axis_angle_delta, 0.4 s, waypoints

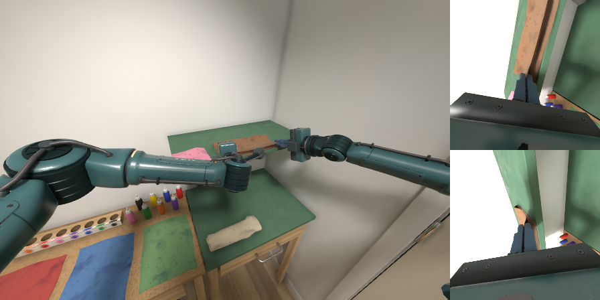R 601 -342 1185, 90 30 -33, -32 -6 -94, 2. L 561 -112 1183, 94 -8 -32, -32 -5 -94, 2. Base. Head -12 30. Camera 118 -19 1461, 85 -18 -50, -21 -98 0

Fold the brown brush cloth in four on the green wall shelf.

right position: -0.1 0.0 0.0; gripper: 1.7
left position: 0.0 0.1 0.0; rotation: -0.05 -0.77 0.64 0.1; gripper: 1.7
head: 0.0 0.1
